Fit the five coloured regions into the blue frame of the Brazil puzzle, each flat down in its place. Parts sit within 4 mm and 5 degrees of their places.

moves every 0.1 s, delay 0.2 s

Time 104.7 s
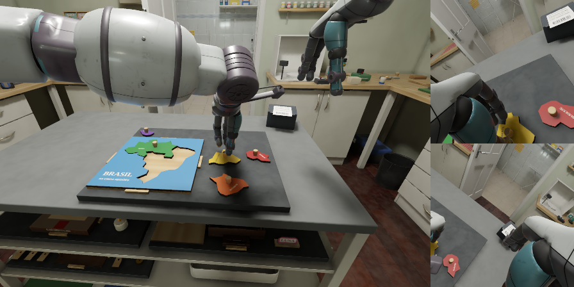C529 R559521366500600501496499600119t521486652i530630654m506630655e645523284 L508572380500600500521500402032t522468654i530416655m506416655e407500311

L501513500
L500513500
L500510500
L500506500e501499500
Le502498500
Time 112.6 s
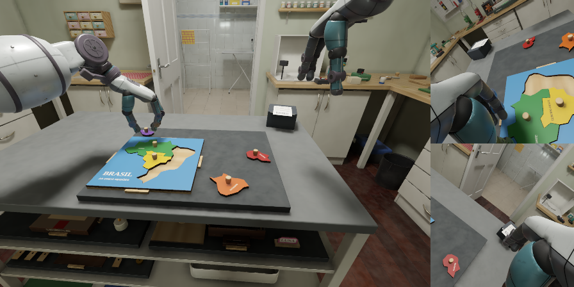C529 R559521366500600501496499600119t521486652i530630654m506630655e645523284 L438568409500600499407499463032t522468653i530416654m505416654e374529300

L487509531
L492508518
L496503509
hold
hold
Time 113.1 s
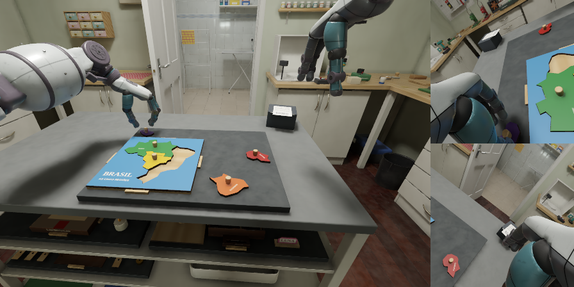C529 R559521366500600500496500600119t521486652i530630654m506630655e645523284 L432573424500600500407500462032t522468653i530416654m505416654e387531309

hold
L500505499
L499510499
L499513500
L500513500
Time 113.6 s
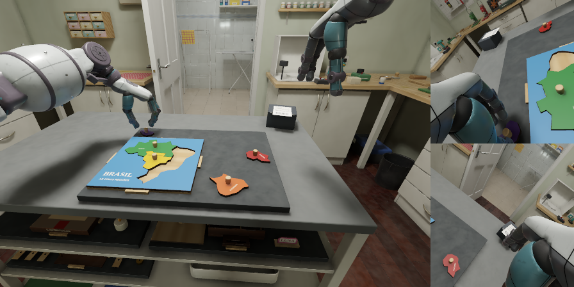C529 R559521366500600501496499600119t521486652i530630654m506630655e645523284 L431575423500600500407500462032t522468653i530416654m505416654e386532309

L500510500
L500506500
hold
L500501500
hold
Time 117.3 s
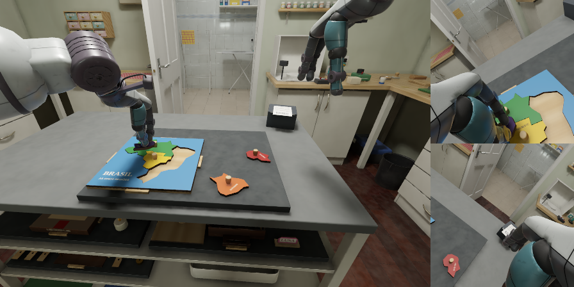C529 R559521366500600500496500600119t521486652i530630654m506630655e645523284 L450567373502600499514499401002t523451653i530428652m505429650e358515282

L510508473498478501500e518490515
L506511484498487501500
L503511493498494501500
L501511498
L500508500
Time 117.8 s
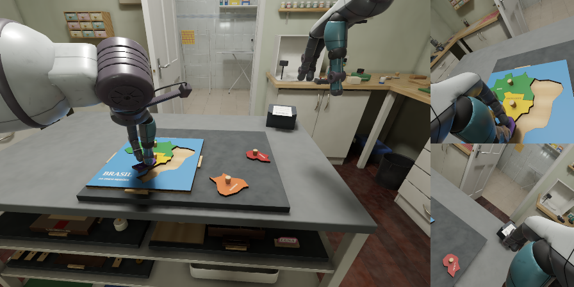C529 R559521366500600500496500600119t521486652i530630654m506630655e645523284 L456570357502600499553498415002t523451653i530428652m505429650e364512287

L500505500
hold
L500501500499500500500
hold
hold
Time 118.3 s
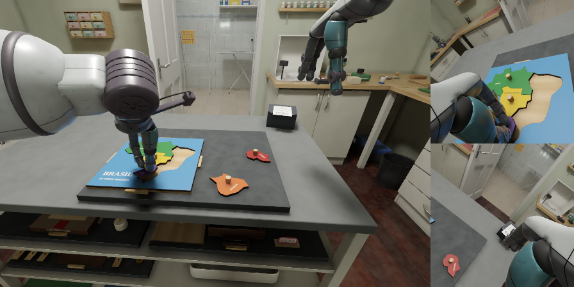C529 R559521366500600501496499600119t521486652i530630654m506630655e645523284 L456573357501600498553498415002t523451653i530428652m505429650e364513288

L501500500
L502500500502501501500
L503501500502502501500
L503501500502503500500
L502502500502502500500
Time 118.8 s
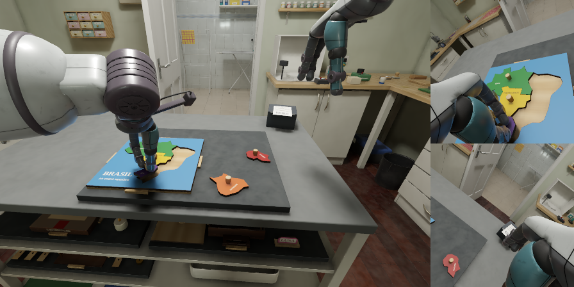C529 R559521366500600501496500600119t521486652i530630654m506630655e645523284 L456573357501600499553499415002t523451653i530428652m505429650e364513288

L501504500
L500506500
L500506500
L500505500
L500505500
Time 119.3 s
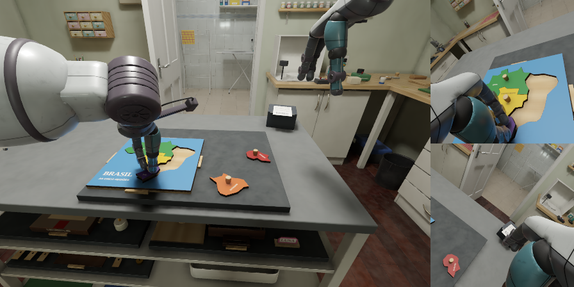C529 R559521366500600501496499600119t521486652i530630654m506630655e645523284 L457575357501600501551500414002t523451653i530428652m505429650e364515289

L500504500
hold
hold
hold
Lt500494498i500503499m500502499
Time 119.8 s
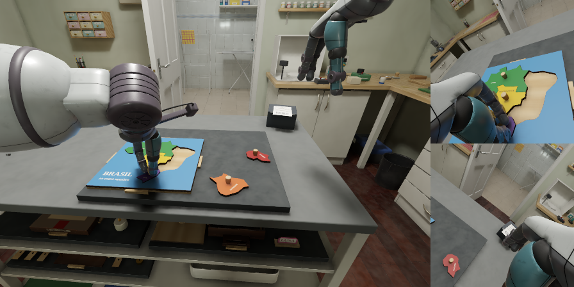C529 R559521366500600501496499600119t521486652i530630654m506630655e645523284 L457577357501600501551501414002t523451653i530428652m505429650e364515289

Lt499500500i500501500m500501500
Lt500501500i500499500m500499500
hold
Lt500501500i500499500m500499500
L500500500i500499500m500499500
L500498500t500505499i500494500m500494500
L500496500t499515500i500487501m500486502
L500492500t499515500i500487501m501486503e500493498
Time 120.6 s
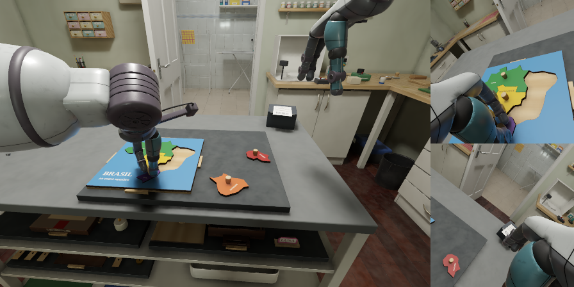C529 R559521366500600501496499600119t521486652i530630654m506630655e645523284 L457577357501600501551500414008t523454653i530425653m505426650e364515289

L501488500t499510501i500493502m501492503
L506483502i500499501m501498502
L514482505500501500500m500501501
L527486510500502500500i500502500m500502501
L539491513500502500500i500502500m500503500e533489525
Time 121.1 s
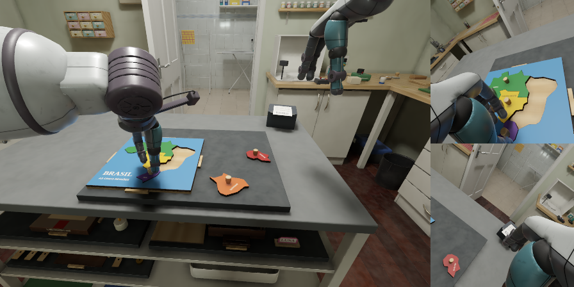C529 R559521366500600501496499600119t521486652i530630654m506630655e645523284 L460569358501600501550501414035t521469653i530413655m506413654e367511290

L549496517500502500500i500502500m500502500e542488530
L555499519500503501500e549492533
L558501519500504500500e551497532
L558501519500504500500e550497528
L557501519500503500500e552499526
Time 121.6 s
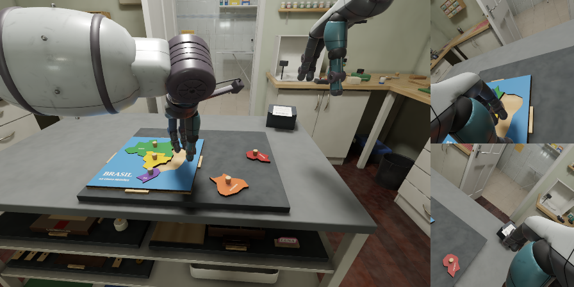C529 R559521366500600500496500600119t521486652i530630654m506630655e645523284 L486568367500600500546500411032t521469653i530416655m506416654e389507306

L557501519501503500500e552501523
L558503519501503499500e552502520
L557504519501503499500e553502517
L551507518501503500500e549505514
L543510515501503500500e540509511
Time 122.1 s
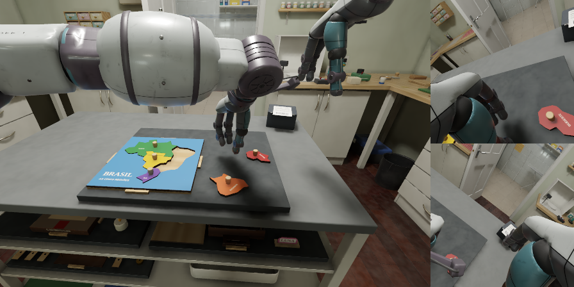C529 R559521366500600500496500600119t521486652i530630654m506630655e645523284 L517569377500600499541499409032t521469653i530416655m506416654e419507317

L530509511501502499500e528507507
L518506507501501499500
L507503503
hold
hold
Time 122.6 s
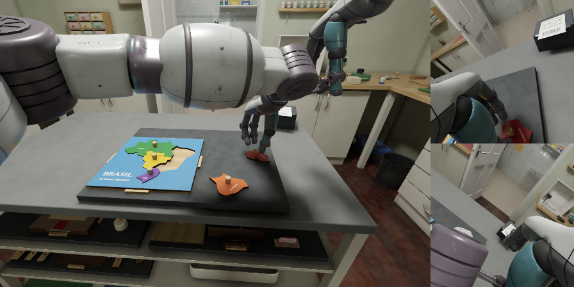C529 R559521366500600500496500600119t521486652i530630654m506630655e645523284 L532572382500600499538500407032t521469653i530416655m506416654e433510321

hold
L500506500
L500511501
L500513501
L500512500
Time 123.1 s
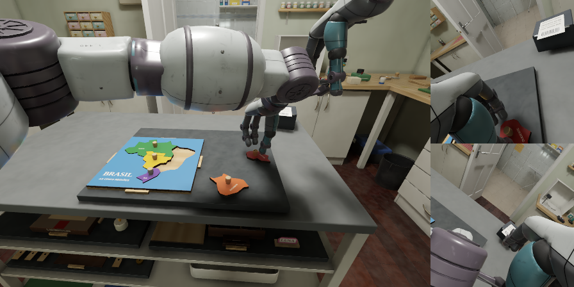C529 R559521366500600501496499600119t521486652i530630654m506630655e645523284 L532575383500600500538500407032t521469653i530416655m506416654e433512321

L500509499
L500506500
hold
hold
hold
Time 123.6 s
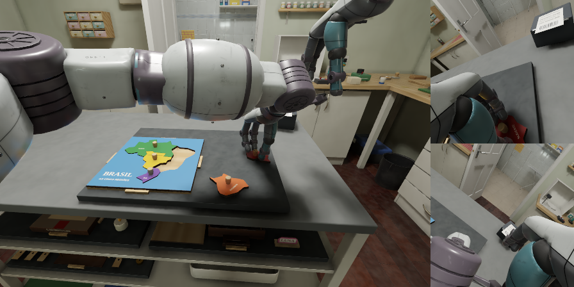C529 R559521366500600501496499600119t521486652i530630654m506630655e645523284 L532579383500600500538500407032t521469653i530416655m506416654e433514322

Lt500494500i501503500m499503500
Lt500493500i501506499m500507498
Lt500493500i501506499
Lt501493499i500506498m500506497
Lt501492499i500506499m500506498
Lt501493499i500505499m500505498
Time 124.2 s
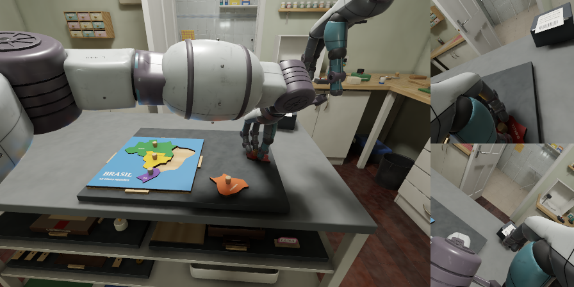C529 R559521366500600501496499600119t521486652i530630654m506630655e645523284 L532579383500600500538500407015t522459653i531424653m506424652e433514322

Lt501493499i500505499m500505498
Lt501494499i499505498m500505498
Lt501494499i499505499
Lt500493499i499505499m501504500
Lt499493499
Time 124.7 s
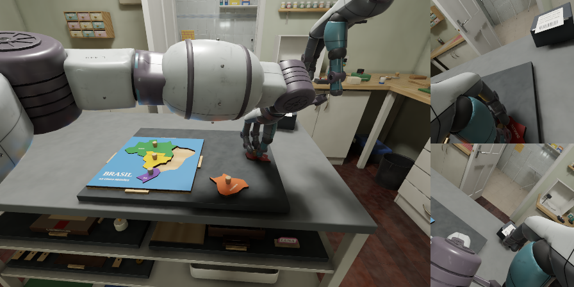C529 R559521366500600501496499600119t521486652i530630654m506630655e645523284 L532579383500600500538500407004t523453653i530429652m505430650e433514322

Lt499492498i499506498m501504499
Lt499488496m501506497
L500497500t499487496i500507498
L499492500500501500500
L496483499500504500500e491489496
L490476498500510500500e481484493
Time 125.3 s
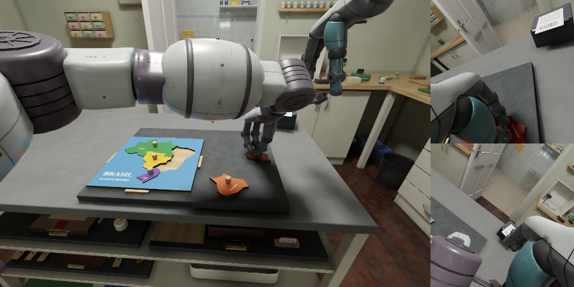C529 R559521366500600500496500600119t521486652i530630654m506630655e645523284 L532577382500600500537500407002t523452653i530430653m507430651e432513322

L480476496500519500500
L470482494500527500500
L461488493500534499500e431507482
L457494492499539499500e425514477
L456498491499541499500e428520474
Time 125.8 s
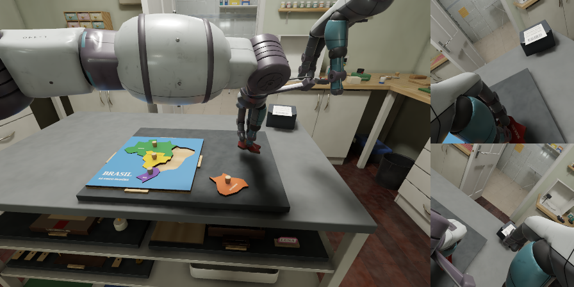C529 R559521366500600501496499600119t521486652i530630654m506630655e645523284 L520567380499600501498501400002t523452653i531430653m507430651e410510316

L458499492499541499500e437517472
L460501492499538499500e449516474
L462500493499536499500e458520478
L463499494499535499500e467523482
L464500494498534499500e474535487
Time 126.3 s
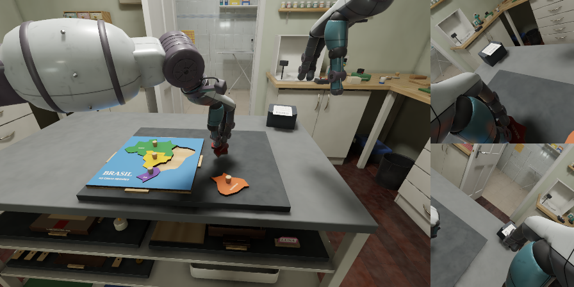C529 R559521366500600501496499600119t521486652i530630654m506630655e645523284 L498566375499600501432500427002t523452653i531430653m507430651e380518302

L464500493498535499500e483551494
L461501493498537499500e490553497
L459503493498538500500e497537499
L462503494499536500500e501520501
L467504494499532500500e503512502
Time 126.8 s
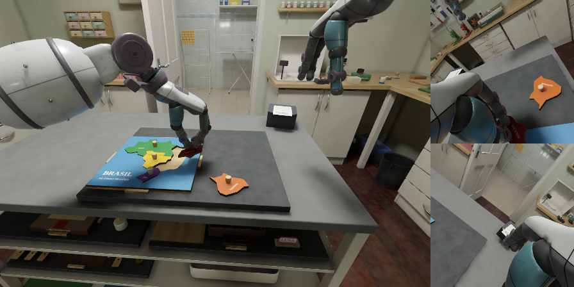C529 R559521366500600501496499600119t521486652i530630654m506630655e645523284 L476566371501600501400501492002t523452653i531430653m507430651e371540298

L477509495498523501500e504509503
L486511498498515501500e504505503
L494513499
L498511500499502501500
L500508500
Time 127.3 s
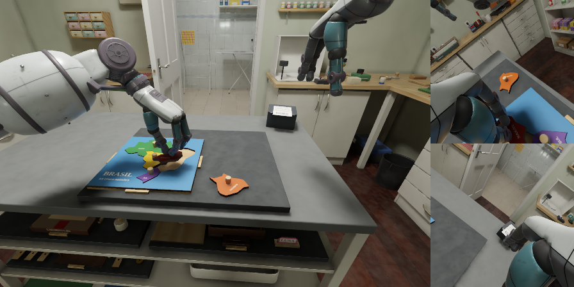C529 R559521366500600501496500600119t521486652i530630654m506630655e645523284 L467571369501600500403501523002t523452653i531430653m507430651e371545299

L500505500500500501500
hold
hold
hold
L499500500500499501500
L499501500502497501500
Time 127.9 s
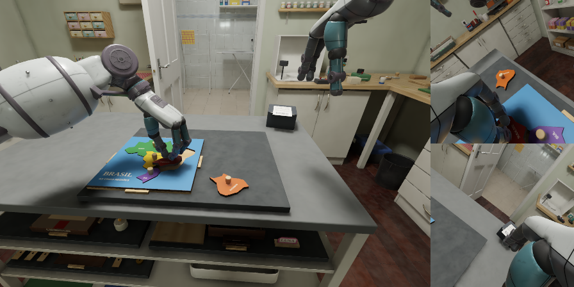C529 R559521366500600501496499600119t521486652i530630654m506630655e645523284 L467573369500600500403500523002t523452653i531430653m507430651e372546299

L499503500502497501500
L499505500
L500506500
L500506500
L500505500
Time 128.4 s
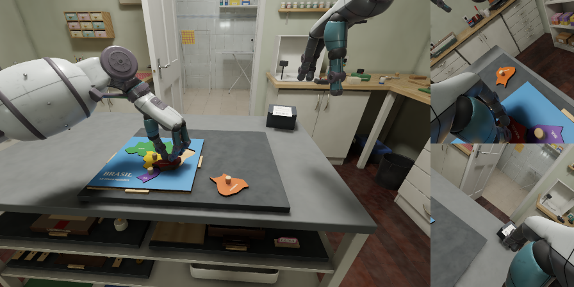C529 R559521366500600501496499600119t521486652i530630654m506630655e645523284 L466575370498600502402498520002t523452653i531430653m507430651e370546298

L500505500
L500505500
L500503500
L500501500
hold
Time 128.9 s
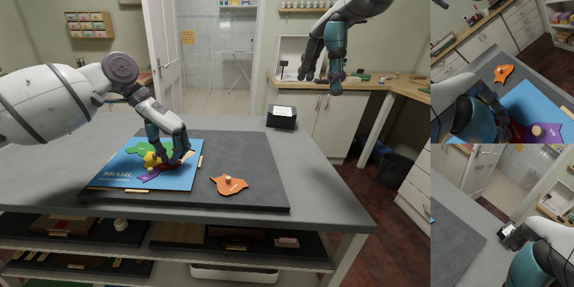C529 R559521366500600501496499600119t521486652i530630654m506630655e645523284 L466577370498600502402498520002t523452653i531430653m507430651e370548298

hold
Lt499491497i500504498m500504498
Lt500497499i500501499m500501499
Lt500501500i500499500m500499500
hold
Lt500501500i500499500m500499500
L500499500t500501500i500499500m500499500
L500498500t500503500i500496500m500496500
L500496500t499510499i500490501m500490501
L500492500t499513500i499486502m500485503
L501488500i499490502m500490503
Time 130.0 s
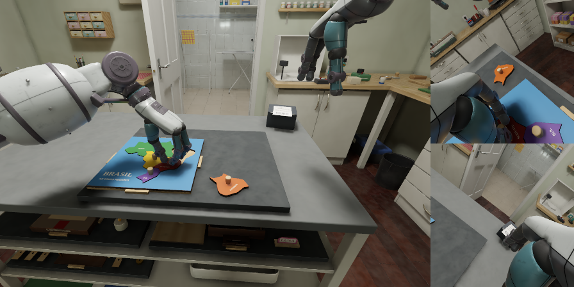C529 R559521366500600501496500600119t521486652i530630654m506630655e645523284 L466577370498600502402498520010t523456654i531426653m506426651e370547298

L505484498i499496501e501491501
L511482494500499500500m499500501e503489503
L522485489i500502500m499502500e505490505
L531491484500499500500
L539497481499498500500
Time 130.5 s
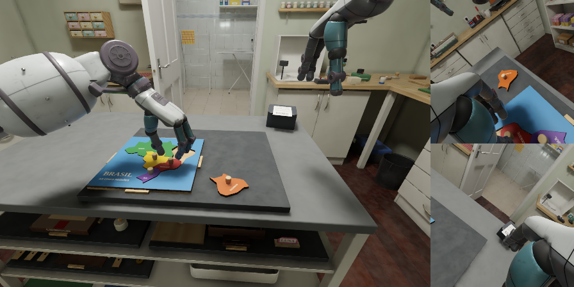C529 R559521366500600501496499600119t521486652i530630654m506630655e645523284 L470569368499600502402498519034t522468654i530414655m506414655e372543299

L544500479499498499500
L547503477499498499500e514500510
L545505477499498499500e516499511
L541507479e515501510
L535510483500499498500e512504508
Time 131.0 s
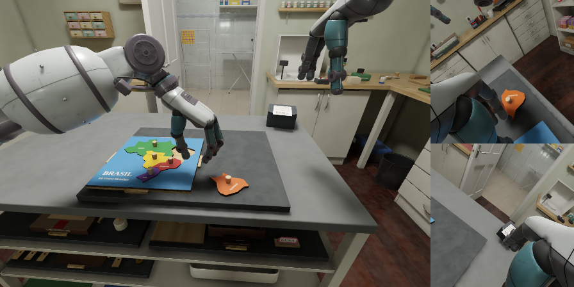C529 R559521366500600501496500600119t521486652i530630654m506630655e645523284 L495569355499600500401498515032t522468654i530416655m505415654e379542305

L525509488
L515507492500499499500
L506504497
hold
L500500500
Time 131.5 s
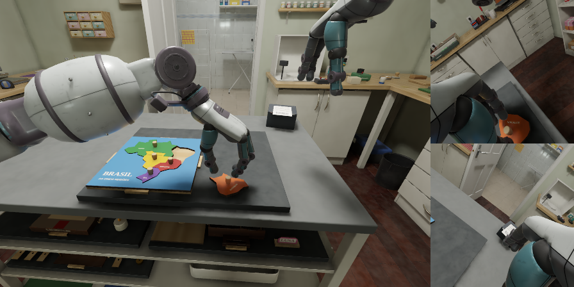C529 R559521366500600500496500600119t521486652i530630654m506630655e645523284 L507572349499600500401499514032t522468654i530416655m505415654e384543308

hold
L500501500
L500505500
L500510500
L500512501
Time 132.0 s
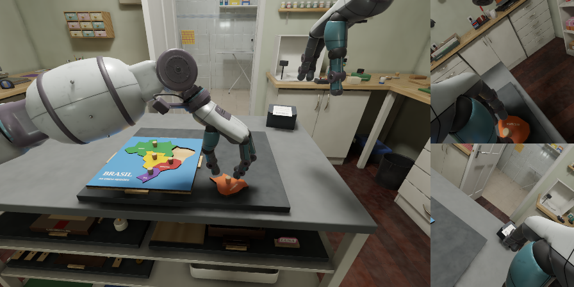C529 R559521366500600501496499600119t521486652i530630654m506630655e645523284 L507573349500600500401500514032t522468654i530416655m505415654e384544308

L500512501
L500509500
L500506499
L500503500
hold
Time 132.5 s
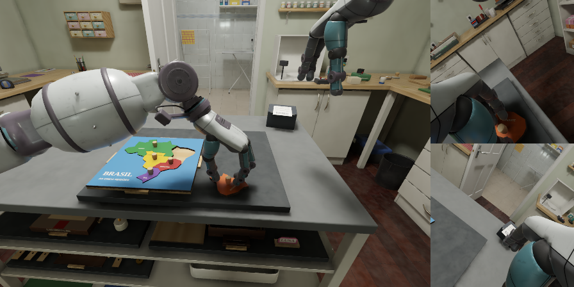C529 R559521366500600501496500600119t521486652i530630654m506630655e645523284 L507579349500600500401500514032t522468654i530416655m505415654e384547307

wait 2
Lt499494500i501503500m500503501
Lt499493500i501507499m500507498
Lt500493500
Lt501492499i500507498m500507497
Lt501492499i500506498m500506498
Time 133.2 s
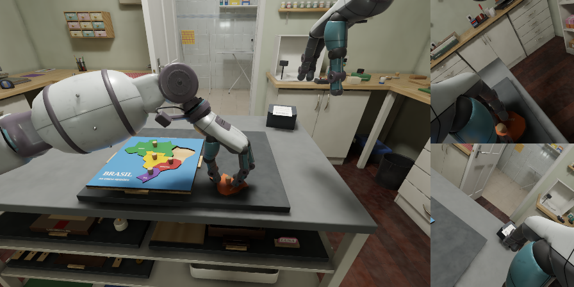C529 R559521366500600501496499600119t521486652i530630654m506630655e645523284 L507579350500600500401500514022t521463654i531421654m505420653e384547307

Lt501492499i499506498m500505498
Lt501493499i499505499m501505498
Lt501493499i500504499m501505499
Lt501492498i500504499
Lt500490498i500505499m500505499
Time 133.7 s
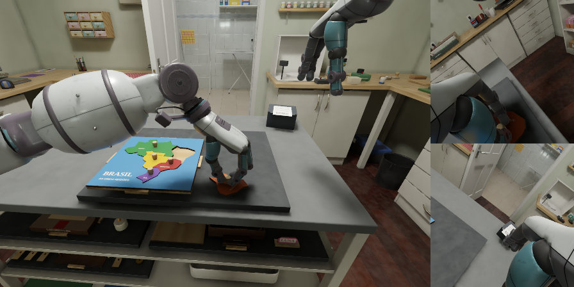C529 R559521366500600501496499600119t521486652i530630654m506630655e645523284 L507579350500600500401500514005t523453653i530429652m506428650e384547307

Lt500489497m500506497
Li500506498
L500500500i499506498m500506497
L500497500i499506497
L500491500
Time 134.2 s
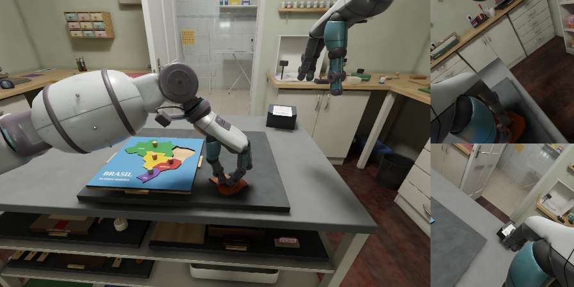C529 R559521366500600501496499600119t521486652i530630654m506630655e645523284 L507579350500600500401500514002t523452653i531431652m506429651e384547307

L498482502499496500500e499488500
L495476505499490500500e494482497
L490477510500481500500e486481491
L485482514501473500500e481482487
L480488519501466500500e478482484
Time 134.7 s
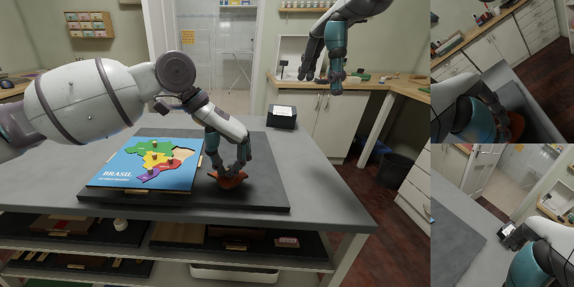C529 R559521366500600500496500600119t521486652i530630654m506630655e645523284 L505571351500600499400500503001t523452653i530432651m505429651e381541306

L478494521500462500500e479483484
L478497522500460500500e482481485
L478500522501459500500
L478500522502459500500
L477500522501459500500
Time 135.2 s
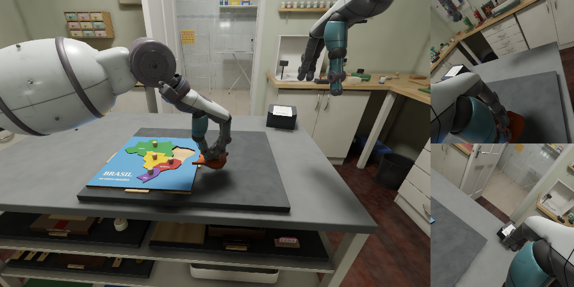C529 R559521366500600501496499600119t521486652i530630654m506630655e645523284 L494567362500600499420499440001t523452653i530432651m505429651e372531299

L478500522501459501500e505485502
L478501523501459501500e510486506
L479500523501459501500e514486509
L478501522501460502500
L481501520501464502500
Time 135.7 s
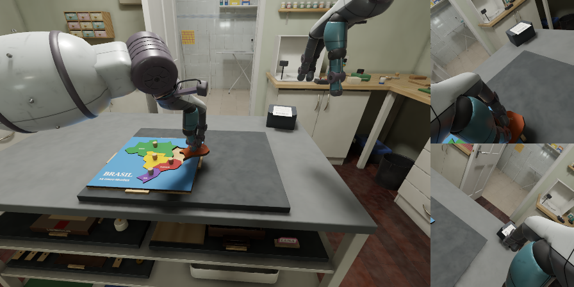C529 R559521366500600501496500600119t521486652i530630654m506630655e645523284 L482567374501600499484499401001t523452653i530432651m505429651e374525300

L483505517501468502500
L488509512501477502500
L493512507500486502500e510500507
L497512504e506500504
L499510501500498501500
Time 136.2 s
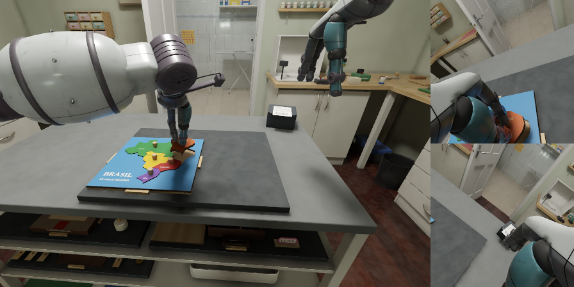C529 R559521366500600501496500600119t521486652i530630654m506630655e645523284 L473569383501600500539500408001t523452653i530432651m505429651e381524305

L500507500
L500506499
hold
hold
hold
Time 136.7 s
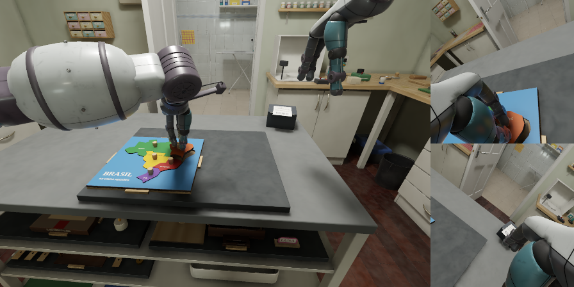C529 R559521366500600501496499600119t521486652i530630654m506630655e645523284 L473573383500600500543500409001t523452653i530432651m505429651e382525305

L500500500500502501500
L501500501499504501500
L502501502498505500500
L502501502497506500500
L502502501498505500500
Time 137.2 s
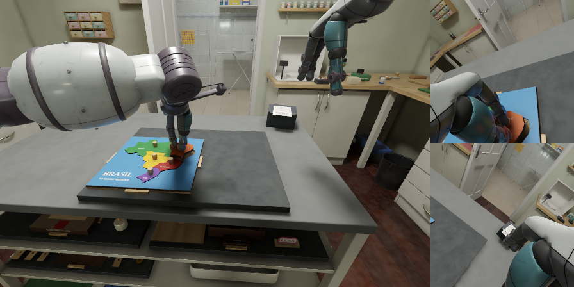C529 R559521366500600501496499600119t521486652i530630654m506630655e645523284 L473573383499600499539499408001t523452653i530432651m505429651e382525305

L501504501
L500505500
L499505500
L500506500
L500506500
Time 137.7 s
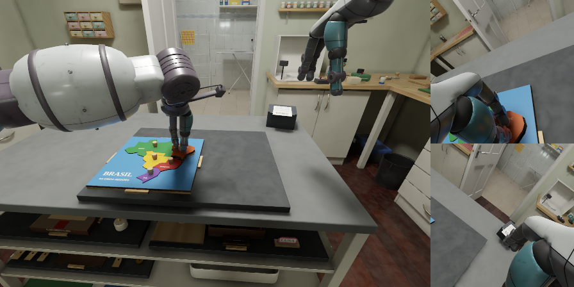C529 R559521366500600501496499600119t521486652i530630654m506630655e645523284 L474575384499600497534497406001t523452653i530432651m505429651e382527305

L500505500
L500503500
hold
hold
Lt500493498i500503499m501504498
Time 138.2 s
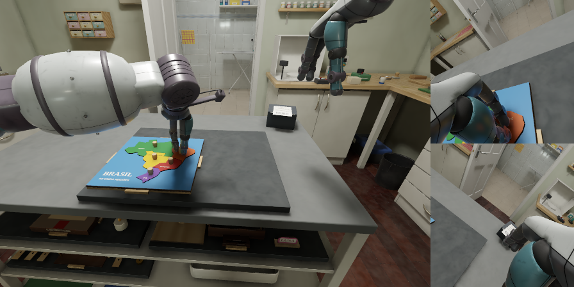C529 R559521366500600501496499600119t521486652i530630654m506630655e645523284 L474577384499600497534497406001t523452653i530432651m505429651e382528305

Lt500498500i500501500m500501500
Lt500501500i500499500m500499500
hold
Lt500501500i500499500m500499500
L500500500t500501500i500499500m500499500
L500498500t500504500i500496500m500497500
L500496500t499510499i500488501m500490501
L500492500t499513499i499483502m500486502e500493499
L499487500500501500500t499511500i499488503m501490503e501490499
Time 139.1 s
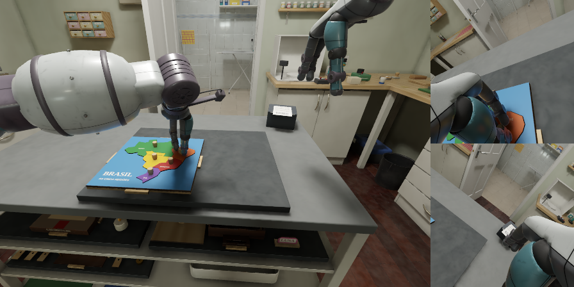C529 R559521366500600501496500600119t521486652i530630654m506630655e645523284 L474577384499600497534497406013t523458653i531426652m505423651e382527305

L494478501500503500500m501496502e495489495
L486470502500505499500i500500501m501501501e488489490
L473462504501509499500m500502500e478488482
L462460505501513499500i500502500m500502500e470492476
L457459505502516499500i500502500e467493471
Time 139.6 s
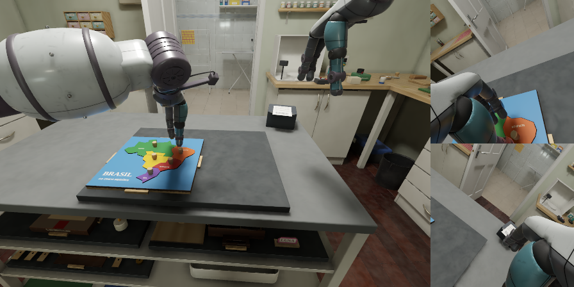C529 R559521366500600500496500600119t521486652i530630654m506630655e645523284 L468563385499600497526498403034t522469653i530414655m506415654e376521301

L459464505502515499500e471495473
L470473504501511499500
L482484503501507499500
L492494502
L497498501500501500500
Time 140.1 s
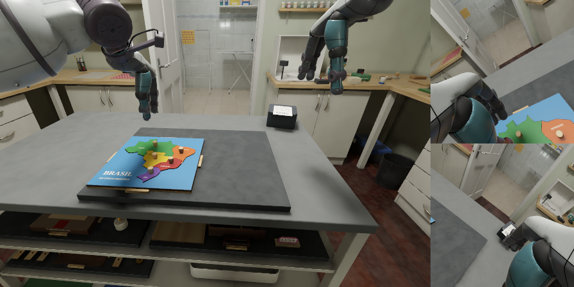C529 R559520366500600501496499600119t521486652i530630654m506630655e645523284 L450546387500600500503500400032t522469653i530416654m506416654e364519289

hold
hold
hold
hold
hold
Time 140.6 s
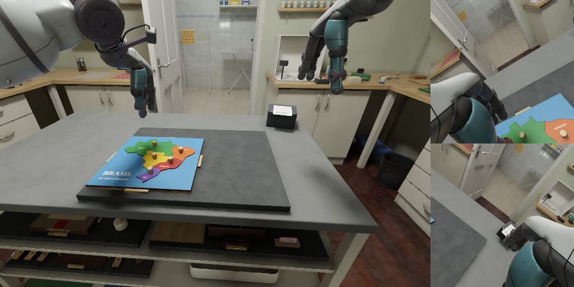C529 R559520366500600501496499600119t521486652i530630654m506630655e645523284 L449546387500600500502500400032t522469653i530416654m506416654e363519289

hold
hold
hold
hold
hold
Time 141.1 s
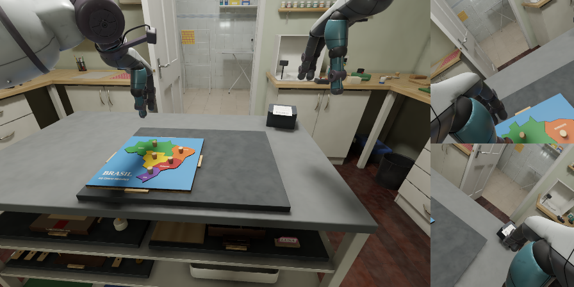C529 R559520366500600501496499600119t521486652i530630654m506630655e645523284 L449546387500600500502500400032t522469653i530416654m506416654e363519289

done
